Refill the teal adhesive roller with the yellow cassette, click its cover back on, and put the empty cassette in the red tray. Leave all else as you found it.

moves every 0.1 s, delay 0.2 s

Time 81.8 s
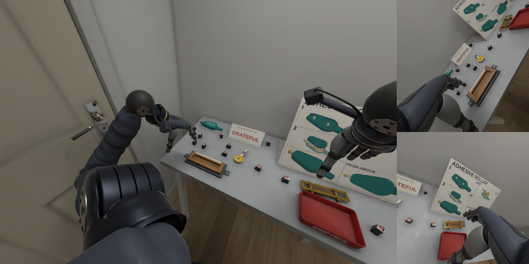C538 R582570311500600500580500559096t515488623i521606624m504606625r487607622l472604602e605535229 L482593352500600500420500440096t515512623i521394624m504394625r487393622l472396602e411602319

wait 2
Li501500500r500511501l500502501
Li502500500m501500500r500542494l502524507
Lm502500500r502564467l506554496
Li502500500r503553448l507562468
Lr502525453l504539454
Lr501504475l501512464
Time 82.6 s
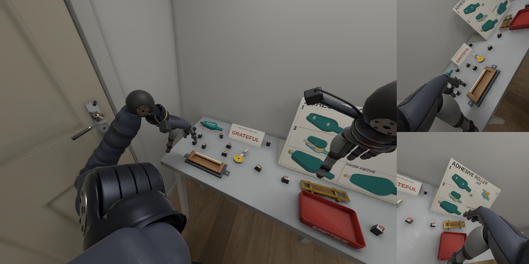C538 R581570311500600500580500559096t515488623i521606624m504606625r487607622l472604602e605535229 L482593352500600500420500440096t515512623i523395624m505394625r488448604l476435606e411602319

Ll501500485
Lr500500497l501500497
Rt507504501i500503499m500501500 Ll501501497
Rt537527501i501509496m500509499r500504499 Ll500500498
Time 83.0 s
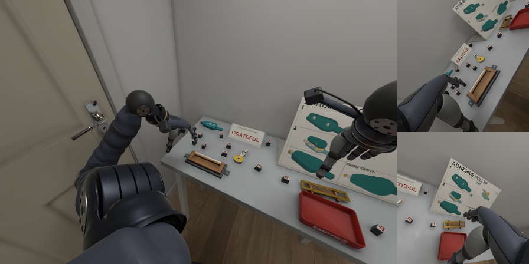C538 R581570311500600500580500559096t515488623i521606624m504606625r487607622l472604602e605535229 L482593352500600500420500440096t515512623i524395624m506394625r490460568l478461563e411602319

Rt558557487i503525486m500522495r499513495l497504497
Rt552583467i505531479m500539482r497528485l494509493 Ll500500498
Rt512589453i505531475m500536479r495531480l490516486
Rt487564463i503517483l491516485
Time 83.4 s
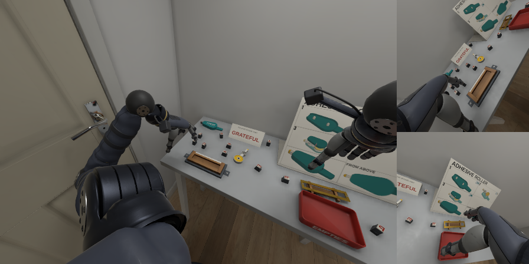C538 R581570311500600500580500559083t563523620i523621617m504622623r487615619l471605602e605535229 L482593352500600500420500440096t515512623i524395624m506394625r490460566l479461561e411602319

Ri501503496m501507493r498509492l494508492
Rt487511495i501500500m501499501r500503497l497503497
Rt494498505i501492508m500473517r501489509l499499500
Rt491490513i502484513m500417515r503441520l502475513
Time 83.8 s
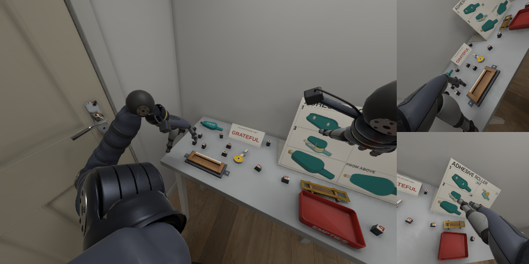C538 R581570311500600500580500559029t561601576i526639602m504650604r483642601l462617592e605535229 L482593352500600500420500440096t515512623i524395624m506394625r490460566l478461560e411602319

Rt484483516i502479515m501394474r506401493l511433505
Rt476482512i502481512m501419446r506411452l516422472
Rt481489507i501490505r504453439l513446453
Rt491492503l507483459
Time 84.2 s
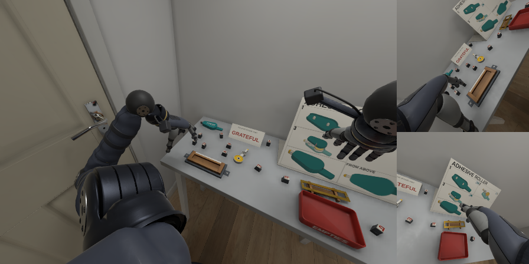C538 R581570311500600500580500559000t547589591i528619618m505553606r488562613l469571605e605535229 L482593352500600500420500440096t515512623i524395624m506394625r490460566l478461560e411602319

Rt498497499i500500499m500500493l503500484
Rt500497500i500499500m500501495r500500497l501501494
Rt499498500i500500499m500501495r500500499 L501500501
Ri501503498m500501497 L502500504500500499500
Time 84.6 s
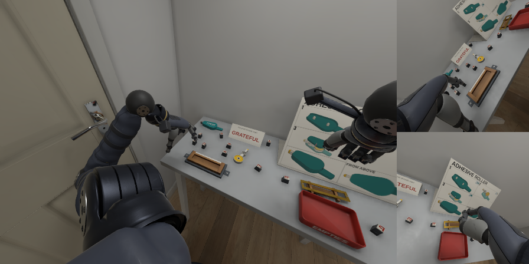C538 R581570311500600500580500559000t533580594i528608623m505539568r490537560l478537558e605535229 L482593352500600500420500440096t515512623i524395624m506394625r490460566l478461560e411602319

Ri501504498l500500498 L506500510499499497500e506503505
Rt500500499 L510501517498498496500e511505509
Rl500501499 L513501524497498495500e514506512
L517502530497497494500e517506515
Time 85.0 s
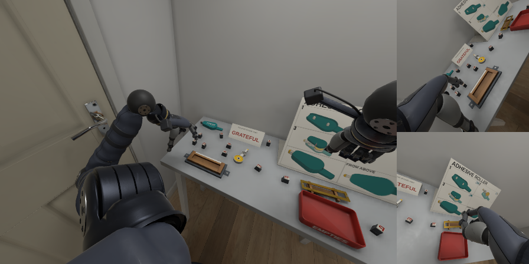C538 R581570311500600500580500559000t532578595i528606624m505540564r490537559l478537555e605535229 L484593356504600498421502439096t515512623i524395624m506394625r490460566l478461560e414603321

L521504535497496494500e520506517
L524506538497496494500e523505519
L527508542497496495500e525503521
L529510544498496497500e527501522
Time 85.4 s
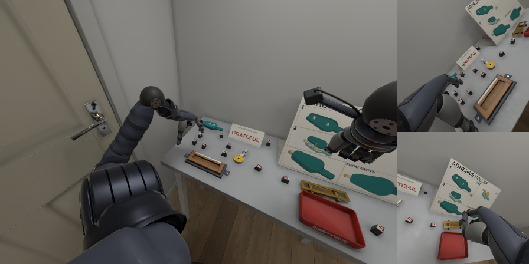C538 R581570311500600500580500559000t533578594i528606624m505540564r490537559l478538554e605536229 L492595368511599494423505436096t515512623i524395624m506394625r490460566l478461560e422605329

L530511545499495498500e528498522
L530512545500495500500e528496522
L528512544501495502500e527493521
L524512542502494503500e525491520
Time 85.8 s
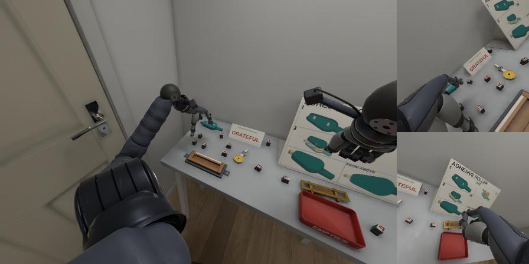C538 R581570311500600500580500559000t533578594i528606624m505540564r490537559l478538554e605535229 L507600390515598490428504430096t515512623i524395624m506394625r490460566l478461560e434603339

L520511540503494504500e522489518
L516510537504495505500
L512508533504495506500
L508506529504495506500
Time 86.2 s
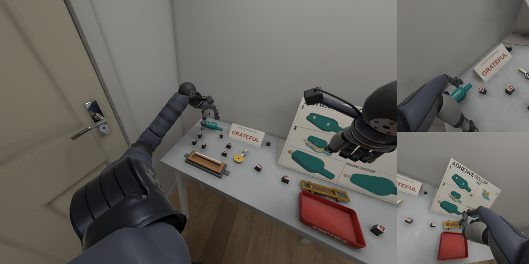C538 R581570311500600500580500559000t533578594i528606624m505540564r490537559l478538554e605535229 L515604406510599493433501426096t515512623i524395624m506394625r490460566l478461560e444598347

L504504524504496505500e510490509
L502503519504497504500e506491506
L500501513503498503500e504494504
L500500506e502497502
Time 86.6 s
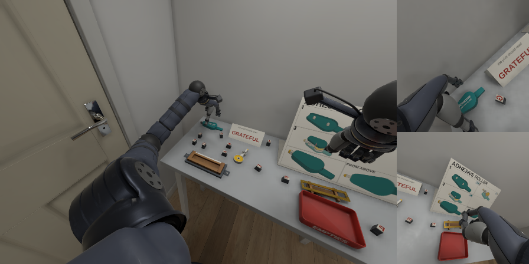C538 R581570311500600500580500559000t533578594i528606624m505540564r490537559l478538554e605535229 L518607418502600498438499422096t515512623i524395624m506394625r490460566l478461560e450594352

L500500501501499500500
L500500500
L500500500
hold
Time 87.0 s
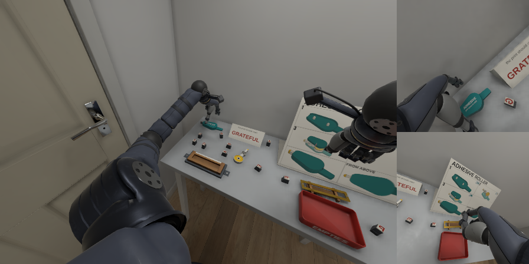C538 R581570311500600500580500559000t533578594i528606624m505540564r490537559l478538554e605535229 L518607421500600500439500421096t515512623i524395624m506394625r490460566l478461560e450593352

L501501500t500495501i500509501m500506500
L501504500t500488501i500515501m500512500
L502507501i500514500m500512500
L502509501t500487500i500509500m500512500
L503511502t500495500i500504500m500505500
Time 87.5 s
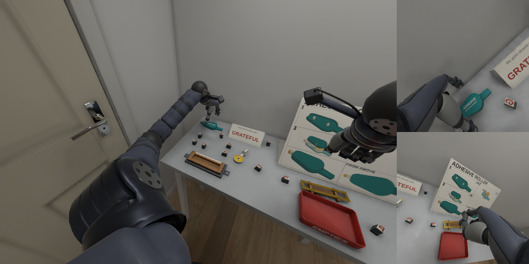C538 R581570311500600500580500559000t533578594i528606624m505540564r490537559l478538554e605536229 L518609421500600500439500421081t515502624i524409625m506404625r490460566l478461560e451594352

L503511502t500494500m500505500
L503511501t500494500i500503500
L502512501t500498500i500501500m500501500
L502512501t500499500m500502500
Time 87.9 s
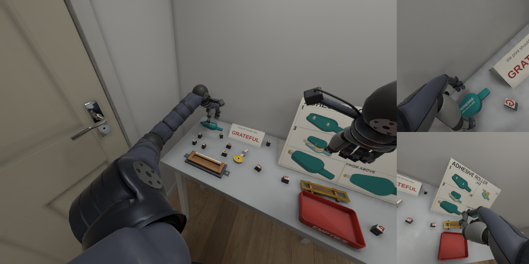C538 R581570311500600500580500559000t533578594i528606624m505540564r490537559l478538554e605535229 L519613422500600500439500420069t515495624i524412625m506410625r490460566l478461560e451596351

L501511501t500501500i500499500
L501510500
L500508500
L500506500t500498500i500501500
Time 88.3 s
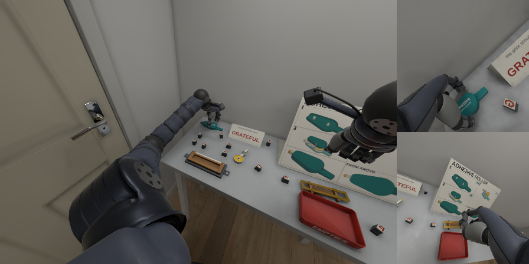C538 R581570311500600500580500559000t533578594i528606624m505540564r490537559l478538554e605535229 L520619422500600500439500421066t515493624i524413625m506413625r490460566l478461560e452597350

L500505500t500491500i500504500m500504500r500499499l500500499
L500504499t500497500i500501500m500501500l501500500
L500502499t500501500i500501500m501501500r500499500
L500501500t500504500r500500501l500500501
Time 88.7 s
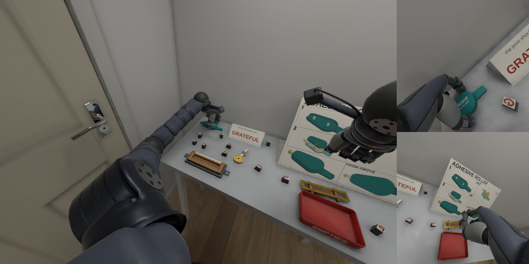C538 R581570311500600500580500559000t533578594i528606624m505540564r490537559l478538554e605535229 L520621422500600500439500421059t515489624i524415625m506415625r490460566l478461559e451598350

Lt500499500i500502500m500502500
Lt500495500i500505500m500505500
hold
Lt500495500i500505500m500505500
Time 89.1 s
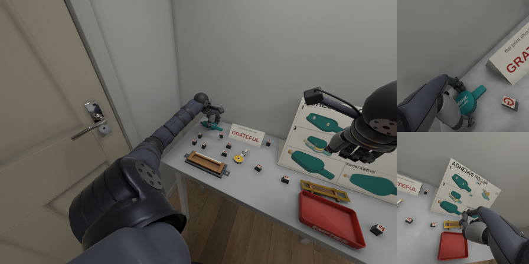C538 R581570311500600500580500559000t533578594i528606624m505540564r490537559l478538554e605535229 L520622422500600500439500420060t515490624i524416625m506415625r490460566l478461560e451598350

Lt500496500i500505500m500505500
Lt500496500i500505500m500505500
Lt500498500i500501500m500501500
Lt501478497i499509499m500509498r500500498l501499498
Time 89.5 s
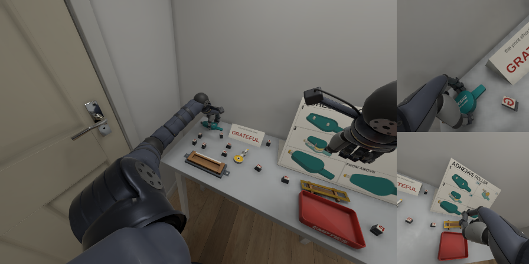C538 R581570311500600500580500559000t533578594i528606624m505540564r490537559l478538554e605535229 L520622422500600500439500421050t515486624i524421625m506421625r490460566l478461560e451598350

Lt503461489i498518496m499517494r500500497
Lt505453483i498524494m499523492l501499497
Lr500500497l501500497
Lt504454481i497526493m500525491r500500497
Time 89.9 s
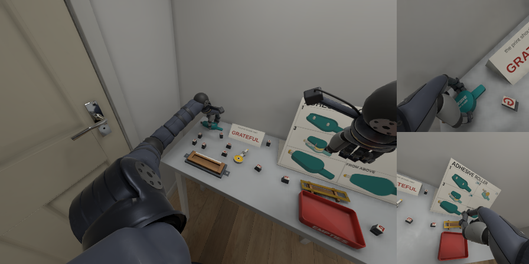C538 R581570311500600500580500559000t533578594i528606624m505540564r490537559l478538554e605535229 L520622422500600500439500421046t516483624i524422625m506422625r490460564l479460557e451598349

Lr500500497l500500498
Lr500500497l500500498
hold
Lr500499497l500499498
hold
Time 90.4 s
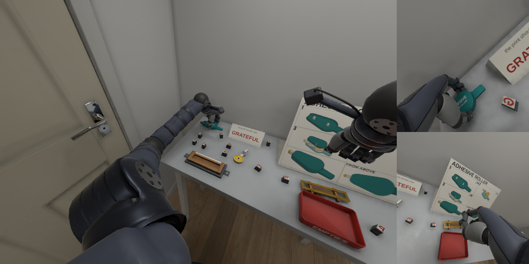C538 R581570311500600500580500559000t533578594i528606624m505540564r490537559l478538554e605535229 L520622422500600500439500420046t515483624i524423625m506422625r490460560l479460554e451598349

Lt505454482r500499497l500499498
R500497499 L500497499
R500492499e500492500 L500491499e500492501
R500485500e500485500 L500484500r499499499l500499499e500483500
R500479500e500479500 L500478500e501478500
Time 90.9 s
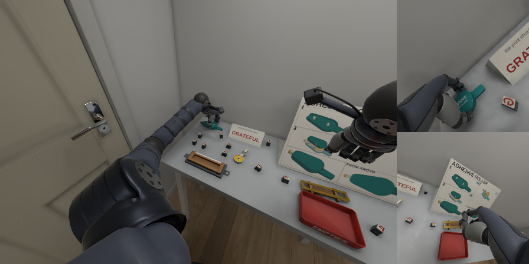C538 R581569310500600500580500559000t533578594i528606624m505540564r490537559l478538554e605535228 L520621422500600500439500420046t515483624i524423625m506422625r490459557l478459552e451598349

R500474499e499476500 L500474499e501477501
R500473499e499476500 L500473500e501477502
R500477500e499478500 L500476500e500478501
R500480500e500480500 L500479500e500479500
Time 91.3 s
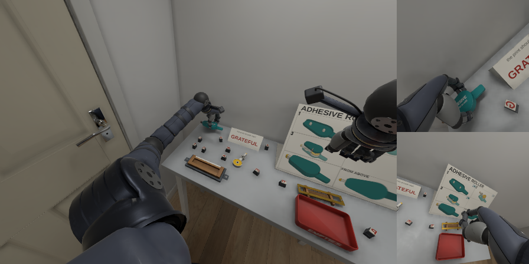C538 R582568311500600500580500559000t533578594i528606624m505540564r490537559l478538554e605533228 L520620422500600500439500420046t515483624i524423625m506422625r490458556l478458551e451597350

R500481500e500480500 L500480500e500479500
R500479500e500479500 L500479500e500479500
R500479499e500479500 L500479499e500479500
R500479499e500480500 L500479500e500479500
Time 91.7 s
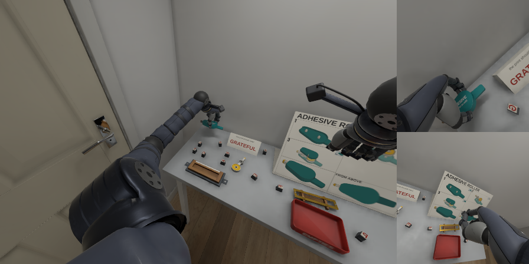C538 R581568311500600500580500559000t533578594i528606624m505540564r490537559l478538554e605533229 L520620422500600500439500421046t515483624i524423625m506422625r490458556l478458551e451596350

R500480500e500480500 L500480500e501480500
R500481500e500480500 L500480500e500480500
R500485500e501482500 L500484499e500481499
R500491499e501489500 L500491499e500487499
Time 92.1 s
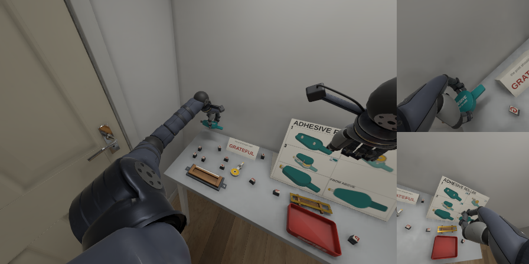C538 R581568311500600500580500559000t533578594i528606624m505540564r490537559l478538554e605533229 L520620422500600500439500420046t515483624i524423625m506422625r490458556l478458551e451597350

L500498500
R500500500
hold
hold
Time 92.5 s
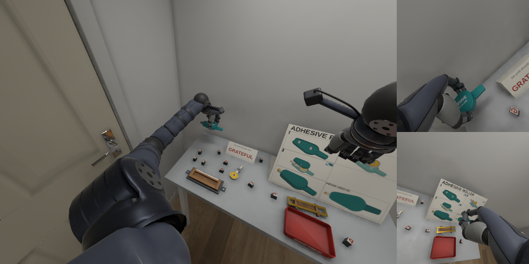C538 R581570311500600500580500559000t533578594i528606624m505540564r490537559l478538554e605536229 L520622422500600500439500420046t515483624i524423625m506422625r490458556l478458551e451599350

hold
R499505497500497500500 L505500486500502500500
R499512494499494501500 L511502473500505500500
R499519491499491502500 L516503463500507500500
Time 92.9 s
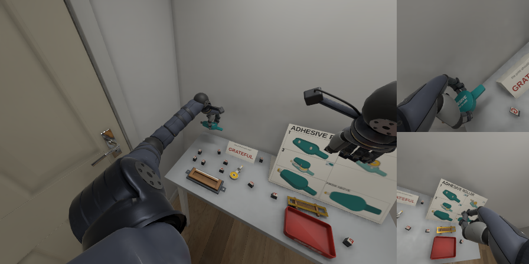C538 R581570311500600500580500560000t533578594i528606624m505540564r490537559l478538554e606536228 L520622422500600500439500421046t515483624i524423625m506422625r490458556l478458551e451599349

R499523489499489502500 L518503457499508500500
R498525488499488501500 L519504453499509500500
R497525489498487501500 L518505453500509500500
R497525489498487502500 L518505454500509500500
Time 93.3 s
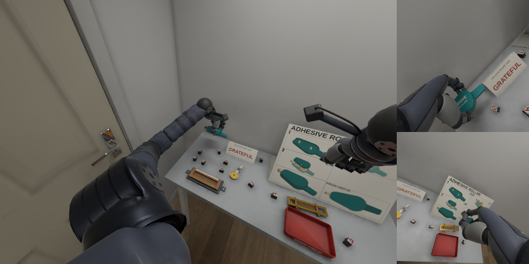C538 R580581306498600498569503573000t533578594i528606624m505540564r490537559l478538554e610543222 L528624402500600500429500429046t515483624i524423625m506422625r490458556l478458551e447603345

R498525489498488502500 L519505454499509500500
R498526489498488502500 L519505454499510500500
R498526489498487501500 L519504454499509500500
R498525489498487501500 L519504453499509500500
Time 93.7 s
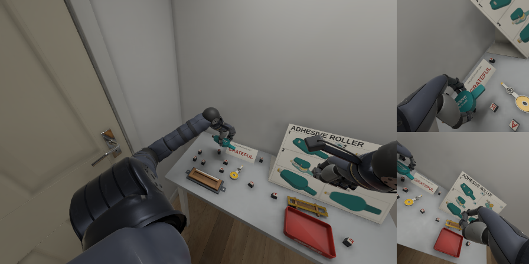C538 R579590302497600494555507583000t533578594i528606624m505540564r490537559l478538554e613550216 L535626384500600500422500438046t515483624i524423625m506422625r490458556l478458551e447608341

R498525489498488501500 L519505453500509500500
R497526489498488501500 L519505454500509500500
R497526489498488501500 L519504454499509500500
R497526489498487501500 L519504454499509500500
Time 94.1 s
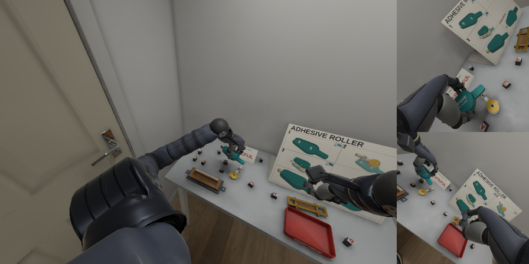C538 R578602297497599491538510592000t533578594i528606624m505540564r490537559l478538554e615557210 L543628364500600500414500449046t515483624i524423625m506422625r490458556l478458551e451612339

R497525489498487501500 L519505454500509500500
R498525489498488501500 L518505454500509500500
R497526489498488501500 L518506454499509500500
R497525489498488500500 L518512456499509500500
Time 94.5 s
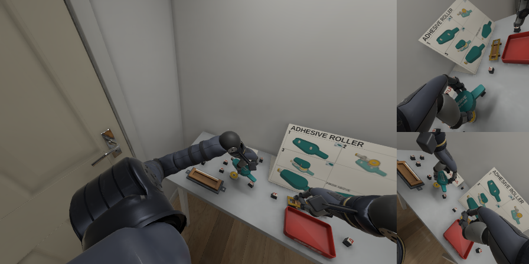C538 R577613292498599487520513597000t533578594i528606624m505540564r490537559l478538554e616563205 L552630343500600500408500462046t515483624i524423625m506422625r490458556l478458551e458617335

R497525489497487500500 L517520459500508500500
R497526490497487500500 L514530466500506500500
R497528493498488500500 L510536474500504500500
R495530499498489500500 L506533483
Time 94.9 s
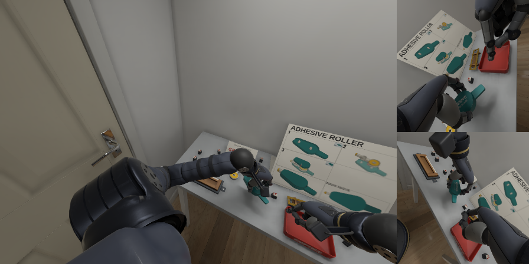C538 R576626287501598482498518598000t533578594i528606624m505540564r490537559l478538554e616567202 L560639323499600500403499474046t515483624i524423625m506422625r490458556l478458551e464623329

R494531506498489500500 L502527491500501499500
R494528515499492500500 L500519497
R494523522500496500500 L500512500
R495516520 L500507501
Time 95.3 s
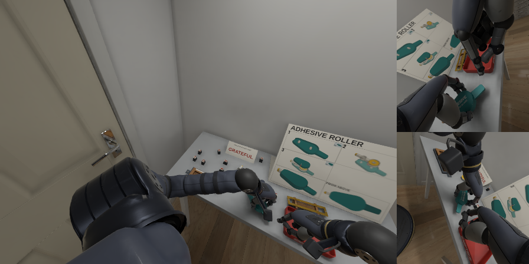C538 R574638288503598480484520597000t533578594i528606624m505540564r490537559l478538554e614574206 L561651318500600500403500476046t515483624i524423625m506422625r490458556l478458551e462626324

R497510514 L500504500
R499504507
hold
L500500500
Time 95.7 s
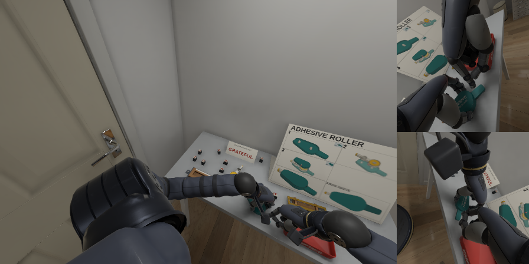C538 R572644295504598480482521596000t533578594i528606624m505540564r490537559l478538554e612577212 L562654318500600500403500476046t515483624i524423625m506422625r490458556l478458551e461627323

L500500500
R499501500
R499507500 L500501500
R499513499 L500502500
R500515499
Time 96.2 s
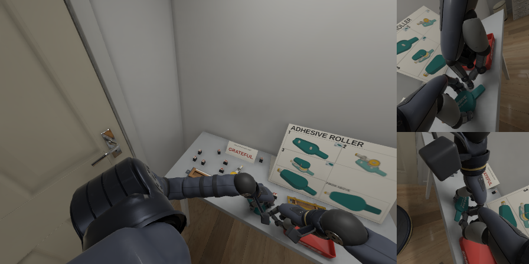C538 R572645296504598480482520596000t533578594i528606624m505540564r490537559l478538554e612577212 L562654318500600500403500476046t515483624i524423625m506422625r490458556l478458551e461627323

R500515499
R500514498
R500512497
R501513495
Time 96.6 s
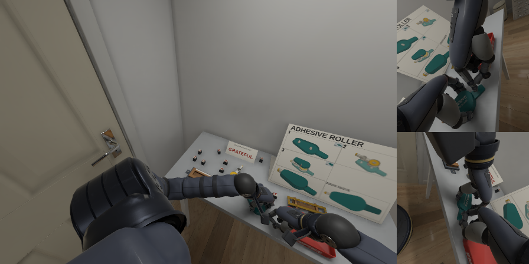C538 R572651295504598480482520596000t533578594i528606624m505540564r490537559l478538554e611581212 L562654318500600500403500476046t515483624i524423625m506422625r490458556l478458551e461627323

R501517493i500504497
R501517494i500504497
R501516495i501504497
Ri501504496
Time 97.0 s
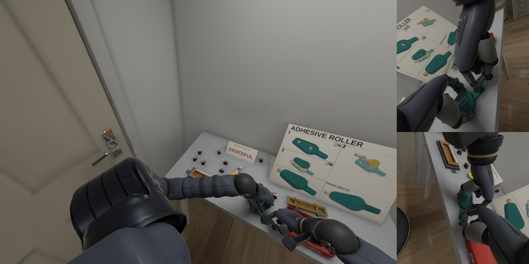C538 R572653295503599485482515597000t533578594i528608623m505540564r490537559l478538554e611583210 L562654319500600500403500476045t515483624i524423625m506422625r490458556l478458551e461627324

R501515496493501498500
Ri501504495
Ri500501497
Ri500502497
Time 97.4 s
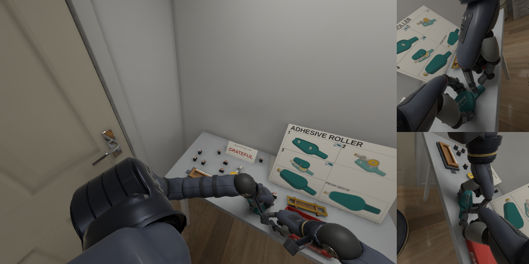C538 R573653295502599486482514597000t533578594i530613619m505540564r490537559l478538554e611583209 L562654319500600500403500476045t515483624i524423625m506422625r490458556l478458551e461627324

R500512498i500500499 L501498500
Ri499499501 L501495500t504454482r500499499
Ri499498503 L501493500
L500493500
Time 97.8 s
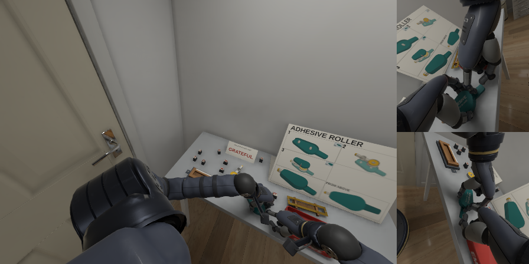C538 R572654295502599486482515597000t533578594i530615615m505540564r490537559l478538554e611583209 L562654319500600500403500476046t515483624i524423625m506422625r490458556l478458551e461627324

Ri499495504 L501492500
R501510498i499493505 L501490501
R500505502i499492505 L501486502
R499500506i499492505 L500484505
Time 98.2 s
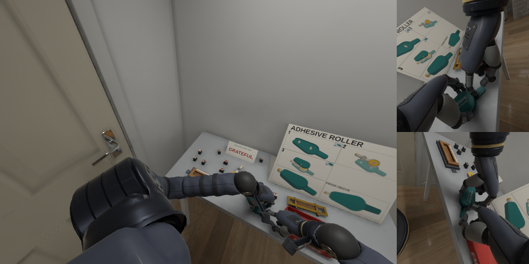C538 R572654295502599486482515597000t533578594i530618616m505540564r490537559l478538554e611583209 L562650319500600500403500476045t514483624i524423625m506422625r490457556l478458551e462626325

R498496509i499492504 L498484509
R499492509i499494503 L495486513
R499485506i499494503 L493488516
R500480502i500499501 L493490517
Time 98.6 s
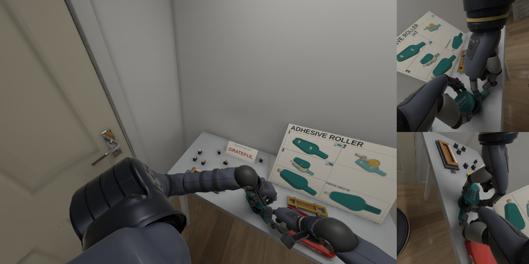C538 R571652297503598482483519597000t533578594i529610621m505540564r490537559l478538554e610581213 L561644321500600500403500476045t514483624i524423625m506422625r490457556l478458551e463624327

R499481499i500501500 L493493516
R500484499 L494496514
R500491500i500502499 L497499509
hold
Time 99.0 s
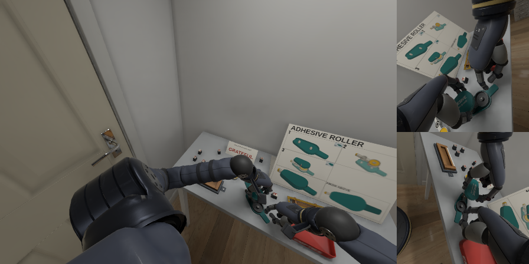C538 R571644298504598480483520596000t533578594i528608622m505540564r490537559l478538554e611577214 L558640328500600500403500476045t514483624i524423625m506422625r490457556l478458551e460621331

R500500500
Lt507454481i497526493
L499500500
L495501499500504500500
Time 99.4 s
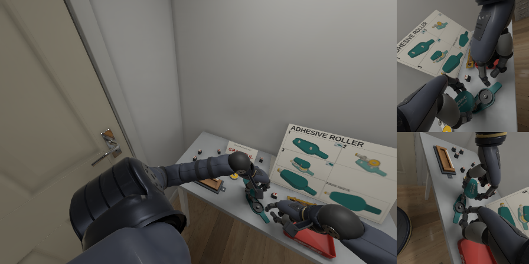C538 R571643298504598480483521596000t533578594i529610621m505540564r490537559l478538554e611576214 L557640329500600500403500476045t514483624i524423625m506422625r490457556l478458551e459621331

L490501498500510500500
L486502497500514500500
L483503497500516500500
L482504497500517500500
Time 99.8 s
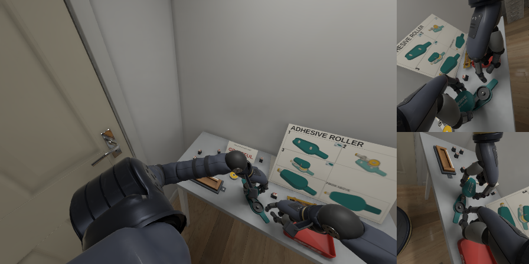C538 R571643298504598480483521596000t533578594i529610621m505540564r490537559l478538554e611576214 L553640329500600500401500489045t516483624i524423625m506422625r490457556l478458551e454618334

L481504497500517500500e479488506
L481506496499517500500
L481508496499517500500
L480512497500517500500
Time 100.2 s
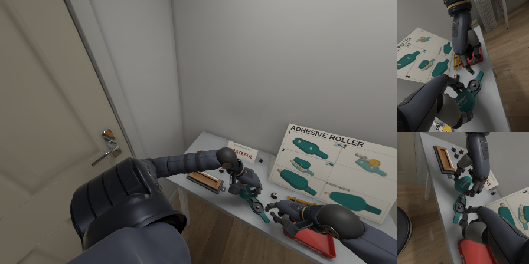C538 R571643298504598480483521596000t533578594i529610621m505540564r490537559l478538554e611576214 L545642327500600500401500515045t516483624i524423625m506422625r490457556l478458551e445612337

L479516497500516501500
L482519497500512501500
L487520497500508500500
L493518498
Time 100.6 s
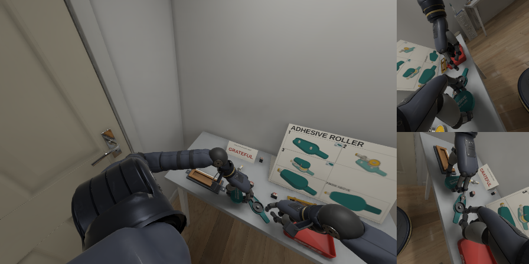C538 R572643298504598480483521596000t533578594i529610621m505540564r490537559l478538554e611576214 L536650325500600500408500539045t516483624i524423625m506422625r490457556l478458551e437607338

L497513500
L500509500
L500506500t504454482m500525492
L500503500
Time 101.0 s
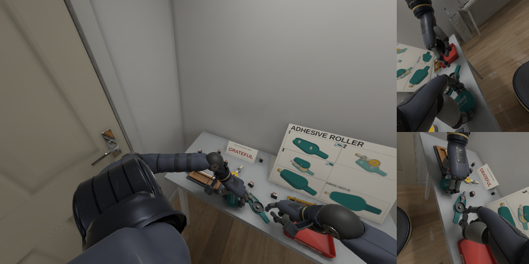C538 R571643298504598480483521596000t533578594i529610621m505540564r490537559l478538554e611576214 L535655325500600500408500540045t516483624i524423625m506422625r490457556l478458551e435607337

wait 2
Rt500498502
Rt499485516i496499501m500500502
Rt494455531i491498502m501501505r500501501l500500501
Rt489428529i489496502m501502507r500501503l500500503
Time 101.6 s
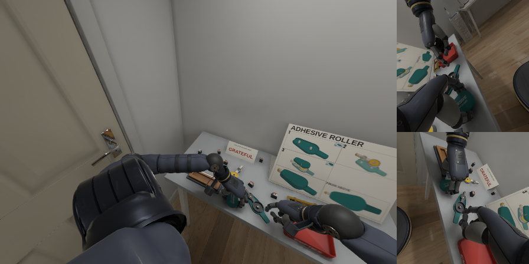C538 R572643298504598480483521596000t533577595i528610621m505540564r490537559l478538554e611576214 L535655326500600500408500540045t516483624i524423625m506423625r490457556l478458551e435607337

Rt486427515m501501506r500502506l501500503
Rt487449500i495497501m500503506
Rt492474495m500502504r500502504l501501503
Rr500501501l500501501
